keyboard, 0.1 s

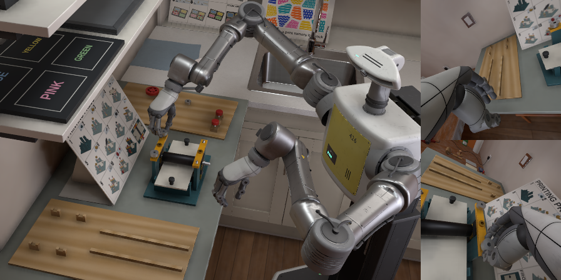R -100 1089 1493, 1 100 1, -68 2 -74, 18, tips 16 34 133, 25 70 135, 6 66 135, -11 44 64. L 120 1052 1135, 0 100 1, 96 0 29, 30, tips 15 -28 134, 25 -74 135, 7 -73 135, -11 -74 131. Base. Camera 1235, 4 60 80, 100 -6 0

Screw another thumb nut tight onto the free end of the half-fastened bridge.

R> f1 e9 x15 L> x1
